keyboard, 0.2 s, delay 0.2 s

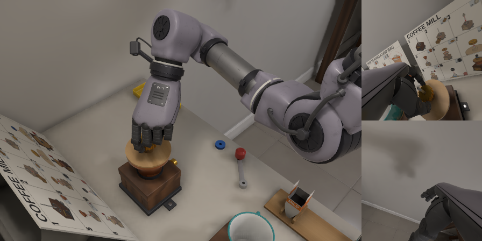R 561 285 1011, 0 100 0, -52 0 85, 96, tips 15 -12 123, 26 105 124, 5 106 125, -16 106 122, -40 102 103. L -54 518 465, 0 100 1, 33 0 94, 22, tips 15 -21 124, 23 -72 126, 5 -44 74, -11 -40 66, -27 -38 59. Base. Camera 1455, 1 70 71, 100 -2 0

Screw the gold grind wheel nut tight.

L> x17 thumb 1 -7 -2 index -1 12 -2 middle 0 0 -3 ring 0 -1 -3 little 0 0 -2
